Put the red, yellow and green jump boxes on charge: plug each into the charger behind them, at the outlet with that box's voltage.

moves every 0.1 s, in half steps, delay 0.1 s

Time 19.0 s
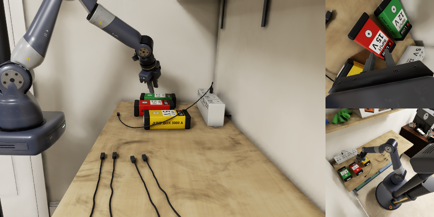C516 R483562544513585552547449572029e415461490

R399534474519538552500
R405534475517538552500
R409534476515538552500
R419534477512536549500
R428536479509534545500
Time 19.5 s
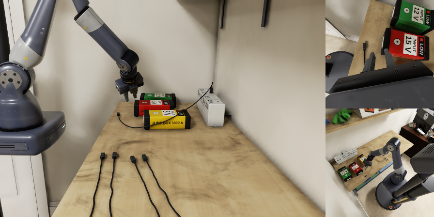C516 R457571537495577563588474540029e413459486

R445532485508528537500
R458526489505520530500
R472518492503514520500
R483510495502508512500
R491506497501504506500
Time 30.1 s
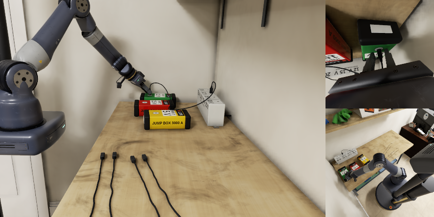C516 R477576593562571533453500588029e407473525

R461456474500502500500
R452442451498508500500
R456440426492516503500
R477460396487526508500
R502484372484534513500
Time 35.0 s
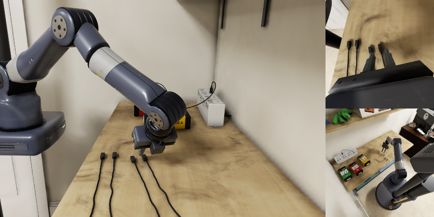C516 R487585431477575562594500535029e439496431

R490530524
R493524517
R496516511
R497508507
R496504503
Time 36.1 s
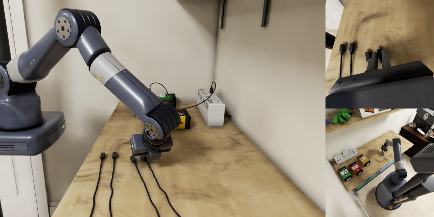C516 R484592437477574563594499535012e440497432

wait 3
R499494504
R501482506498500498500
R503456508493498495500
R503434508490496489500
R508412513481490481500
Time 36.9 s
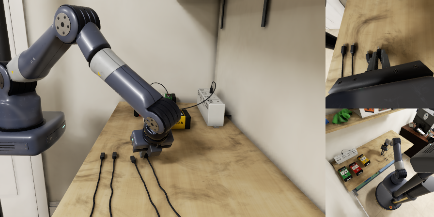C516 R485588438478576561594499535012e439493434

R514398524473484472500
R523394545468476467500
R533400566468470463500
R542424586470464464500
R549444599472462466500
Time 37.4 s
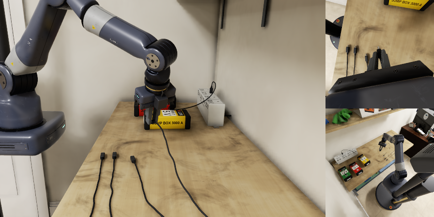C516 R490563448492592538583485553012e426469451

R552466611474458468500
R553480617478458467500
R554488621480458467500
R554490619483458468500
R554490621485458468500
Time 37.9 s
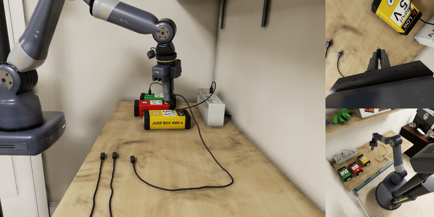C516 R504554478512598517551480584012e421462471

R556490621484460466500
R554488623486462466500
R554490621488462465500
R558492622490462465500
R562496622492464465500
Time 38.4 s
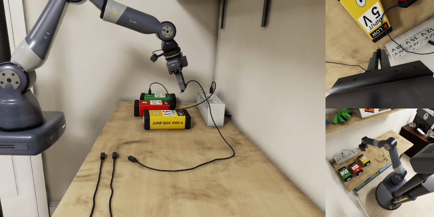C516 R519551512536593512510484598012e422465485

R568504617492468465500
R574514607492472465500
R587524587495476466500
R595528564495480466500
R591524534497488472500
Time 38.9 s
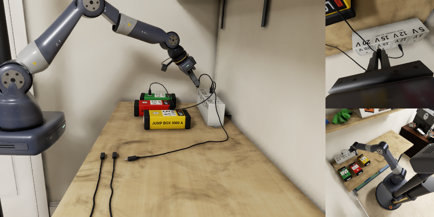C516 R538553542559578519478493597012e432477499

R575514510498494478500
R554506497500496486500
R533502493501498492500
R515502493
R503502495
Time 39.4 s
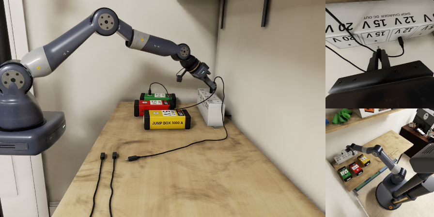C516 R556557548570567522470500595012e441490503

R499502496
R497502496
hold
hold
hold
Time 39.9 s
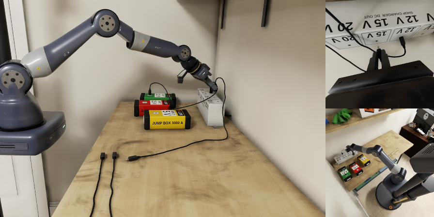C516 R556558548571567522470500596012e442491503

hold
hold
R499498496
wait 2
R497496496
hold
R498498498
R498506500
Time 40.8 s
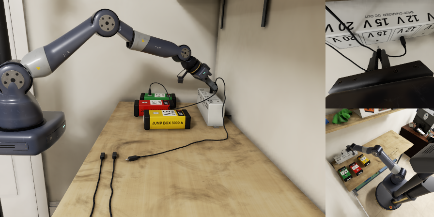C516 R556558547571567522470500596012e442491503

R498514500
R500516500
R500512498
R498510498
R498510498
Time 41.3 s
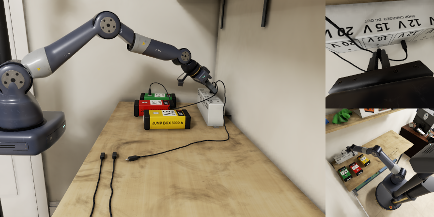C516 R556562548571567522470500596012e443493503

R498514498
R498516498
R498522498
R498528498
R498530498498500502500
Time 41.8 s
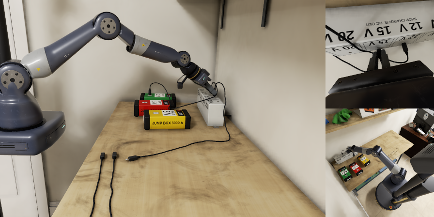C516 R556564547572566522470500596012e443494503

R498534498
hold
hold
hold
R498510498
R496496499
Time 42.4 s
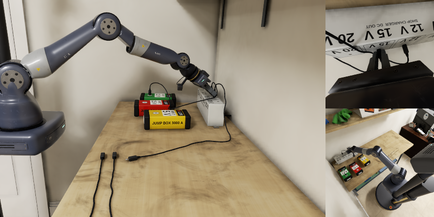C516 R556565547573565523470500596012e443494503

R495494497
R495492497
hold
hold
R495494497500500500517
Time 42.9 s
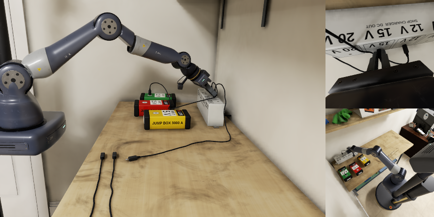C516 R556565547571567522470500596012e443494503

hold
R496500499
hold
hold
hold
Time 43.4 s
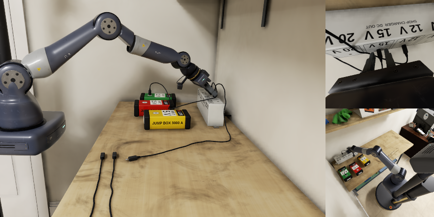C516 R556565548571567522470500596029e443494503

R491492495
R483484493
R468468487498500500500
R452456481496500503500
R435446464489498508500
R424448443480496515500
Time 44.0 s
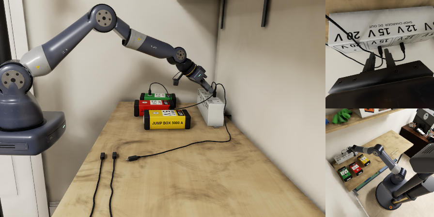C516 R550559545570568521470501596029e438485502

R421464412471496523500
R425490389466498530500
R431510373463498536500
R432520369464500538500
R432528367464500542500
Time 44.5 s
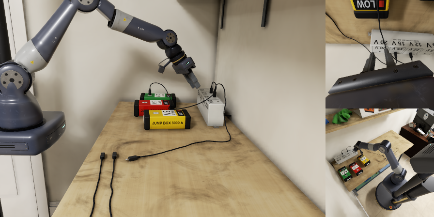C516 R530553521553584503465518592029e427470493

R431528373469500544500
R431530373471502547500
R429530374473504549500
R429530374476504553500
R429530374480504554500
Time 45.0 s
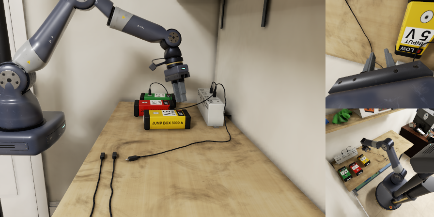C516 R513561488517596477455528585029e429470485

R427532374485508555500
R428534378487510557500
R431538390491510556500
R437540399496510553500
R448538419499510545500
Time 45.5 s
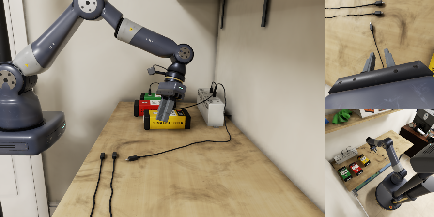C516 R495570456468588465449515585029e439479474

R462532439500508535500
R473524460500506524500
R482514477500504514500
R491508491
R497506496
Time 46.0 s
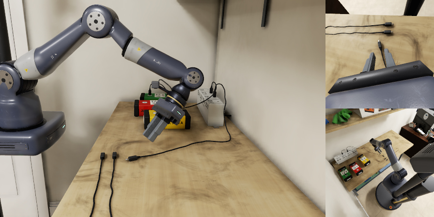C516 R486578441442575468453501588029e448492465

R500502498500500500500
hold
hold
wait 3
R498500502
hold
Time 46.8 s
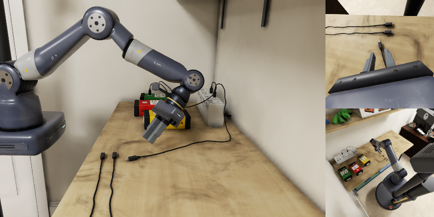C516 R486579441441574468453500588029e448492465

hold
hold
R495500497
R491504497
R487510494
R483516493
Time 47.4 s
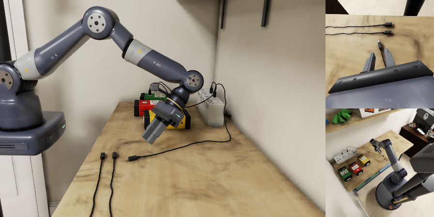C516 R485580441441574468453500588029e448492465

R476524490
R471528486
R471530484
R471530486
R476528490
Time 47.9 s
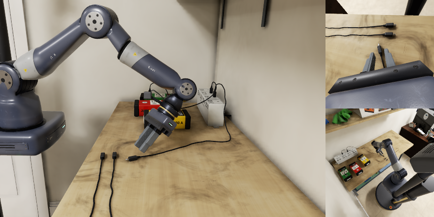C516 R479586438441574468453500588029e447492463

R483524493
R491516495
R493510497
hold
hold
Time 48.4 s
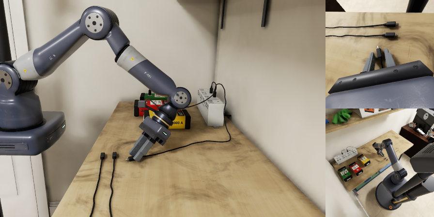C516 R475592436441574468453500588029e448493462

R498498500500500500471
hold
hold
hold
hold
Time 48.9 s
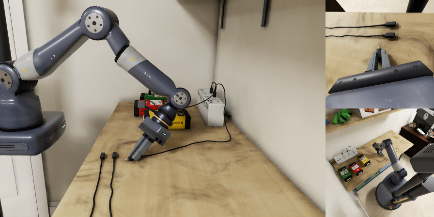C516 R475592436441574468453500588012e448493462

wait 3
R500490502502500500500
R501476504504500497500
R506456509509500492500
R511442516516498485500
R524430535526496473500
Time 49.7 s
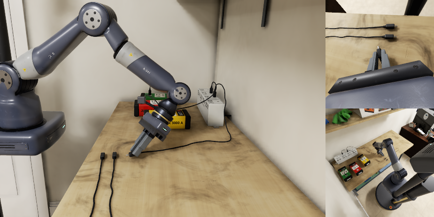C516 R476588437443577471453498588012e445489462

R536426557537494464500
R552434581544488458500
R562446597548482456500
R571464612547480454500
R576476619548480456500
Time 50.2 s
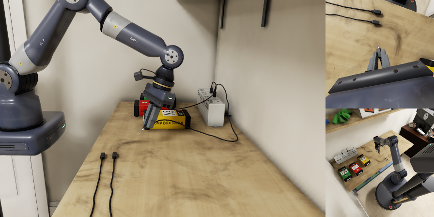C516 R487570455473596497442486580012e431471465

R577484623544480458500
R577486623542482459500
R577488623540484457500
R575488626538486457500
R566488629534488462500
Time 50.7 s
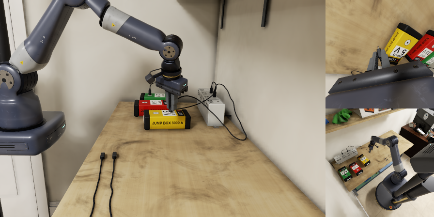C516 R508565487508594534423484562012e429469470

R550486634531490465500
R518486633527492469500
R485488634524494474500
R447490620521496480500
R418494605516500487500
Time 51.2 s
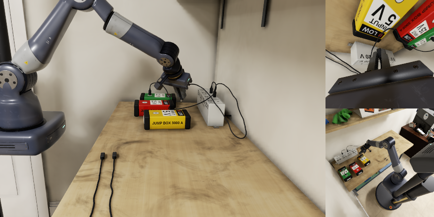C516 R516561522530576558415493553012e430470479

R399496589511502490500
R391498578507502493500
R392498568503500493500
R398500561501500494500
R415502552499500496500
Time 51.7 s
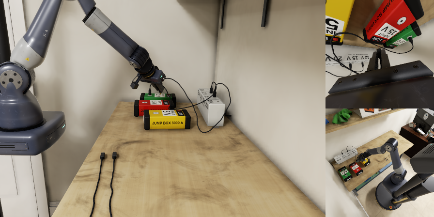C516 R490561546538567564415497553012e414460488

R432502541498498498500
R456500525
R474502514500498498500
R489512506
R496522501
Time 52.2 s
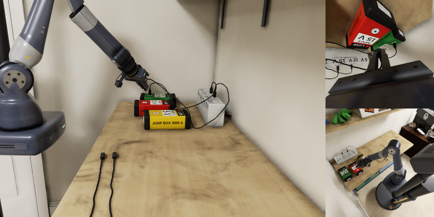C516 R475562555539567563415500553012e406457492

R500522498
R500516498
R498512498
R498508498
R500506498
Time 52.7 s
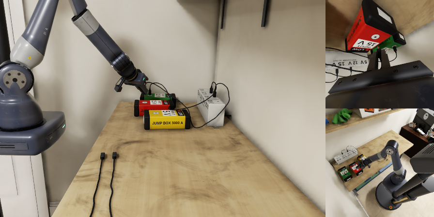C516 R474567555539567563415500552012e409459494

R500504498
hold
hold
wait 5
R499508494
R499518492
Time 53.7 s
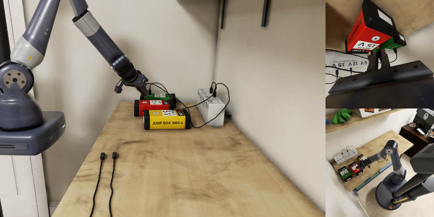C516 R474568555539567563415500552012e410459495

R499522492
R497518496
R498514498
R498512498
R500512498
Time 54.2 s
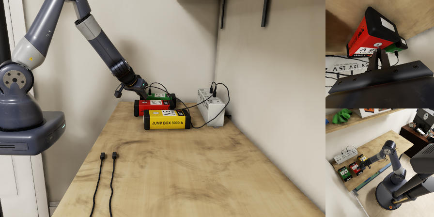C516 R474573554539567563415500552012e414462496

R500514498
R500516498
R500520498
R500522500
R500524500
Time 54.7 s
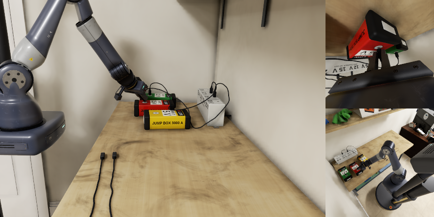C516 R474575554539566564415500552012e416463497

hold
hold
R498506498
R497498496
R497496496
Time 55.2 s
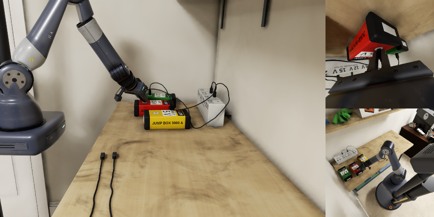C516 R474576554539566564415500552012e416464497

hold
hold
R497496496500500500517
hold
hold
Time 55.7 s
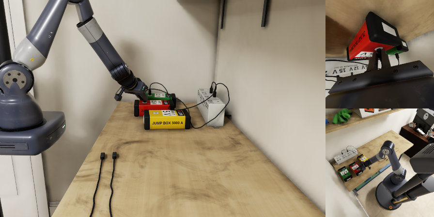C516 R474576554539567563415500552018e416463497

hold
R500500498
hold
hold
R498500498
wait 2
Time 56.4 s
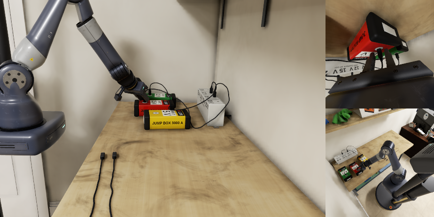C516 R474576554539567563415500552029e416463497

hold
R497492492
R492484485
R484472474502502502500
R475462459503504504500
R470450440510510511500
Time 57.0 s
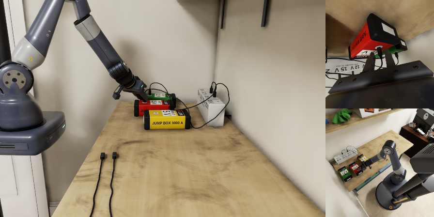C516 R472573551539567563415499553029e413461495

R469446422517516519500
R475458407523526531500
R484474399527536540500
R492490398526540546500
R495500397526538546500
